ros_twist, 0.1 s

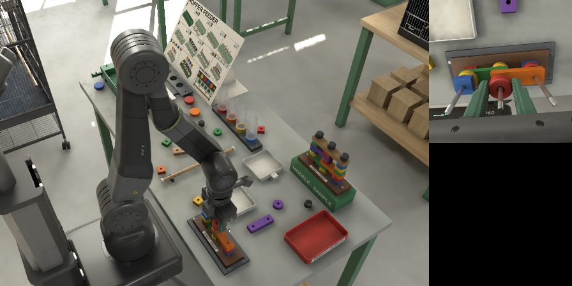R 294 -108 94, 0 0 -100, 2 -100 0, 33. Base. Camera -89 -707 1143, 37 60 -71, 86 -51 1

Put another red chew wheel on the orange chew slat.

twist: {linear: {x: 0.000, y: 0.001, z: -0.039}, angular: {x: 0.00, y: 0.00, z: 0.00}}
gripper: {position: 0.000}
cmd_vel: {linear: {x: 0.000, y: 0.000}, angular: {z: 0.00}}
